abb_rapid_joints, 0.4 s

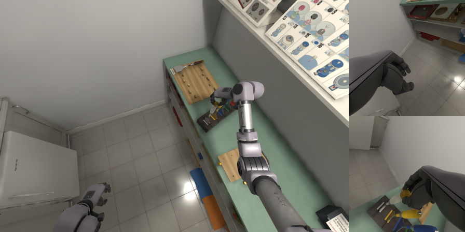R joints 30 14 83 40 -87 -43, 598 -292 324, 0 0 -100, 69 73 0, 15, tips 10 32 124, 22 61 125, 5 62 125, -12 41 58, -27 38 53. L joints -50 28 132 10 -55 20, 194 337 214, -21 0 -98, -98 4 21, 26, tips 15 -26 124, 22 -68 126, 5 -68 126, -11 -40 66, -27 -38 59. Torso joints 760. Base. Camera 221 -7 992, 44 -5 -90, -11 -99 0
T_ROB_R: MoveAbsJ [30.0,13.9,83.3,39.7,-87.4,-43.4], vmax, fine, tool0;
T_ROB_R: g_MoveTo 14.6;
T_ROB_R: Set_thumb [10.3,32.0,123.6];
T_ROB_R: Set_index [21.7,61.2,125.4];
T_ROB_R: Set_middle [5.0,61.9,124.8];
T_ROB_R: Set_ring [-11.5,40.8,57.8];
T_ROB_R: Set_little [-27.3,38.1,53.4];
T_ROB_L: MoveAbsJ [-49.8,28.3,132.0,10.5,-55.4,19.9], vmax, fine, tool0;
T_ROB_L: g_MoveTo 26.5;
T_ROB_L: Set_thumb [14.6,-26.2,124.1];
T_ROB_L: Set_index [22.3,-67.6,125.6];
T_ROB_L: Set_middle [5.0,-67.7,125.6];
T_ROB_L: Set_ring [-11.3,-39.8,65.6];
T_ROB_L: Set_little [-27.1,-37.8,59.2];
Set_torso [760.5];
Set_base [0.0,0.0,0.0];

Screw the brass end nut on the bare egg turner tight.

T_ROB_R: MoveAbsJ [25.0,10.0,90.4,24.4,-81.1,-22.2], vmax, fine, tool0;
T_ROB_R: g_MoveTo 0.6;
T_ROB_R: Set_thumb [21.7,66.3,107.2];
T_ROB_R: Set_index [19.7,41.8,116.9];
T_ROB_R: Set_middle [5.0,45.4,116.4];
T_ROB_R: Set_ring [-11.6,42.9,55.7];
T_ROB_R: Set_little [-27.2,39.1,51.4];
T_ROB_L: MoveAbsJ [-49.8,28.2,132.0,10.4,-55.3,19.9], vmax, fine, tool0;
T_ROB_L: g_MoveTo 26.7;
T_ROB_L: Set_thumb [14.6,-26.1,124.1];
T_ROB_L: Set_index [22.5,-67.6,125.6];
T_ROB_L: Set_middle [5.0,-67.8,125.6];
T_ROB_L: Set_ring [-11.5,-39.9,65.2];
T_ROB_L: Set_little [-27.4,-37.9,58.6];
Set_base [-0.2,-0.2,0.0];
